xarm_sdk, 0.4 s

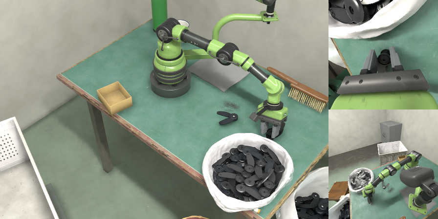R 332 354 40, 32 -3 -95, -64 -75 -19, 32. Camera 1303 -21 1165, -70 -1 -71, 3 100 -4
arm.set_servo_cartesian([331.6, 354.2, 40.4, -168.6, -14.8, -43.4])
arm.set_gripper_position(291)

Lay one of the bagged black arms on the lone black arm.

arm.set_servo_cartesian([331.6, 354.2, 28.4, -168.6, -14.8, -43.1])
arm.set_gripper_position(203)
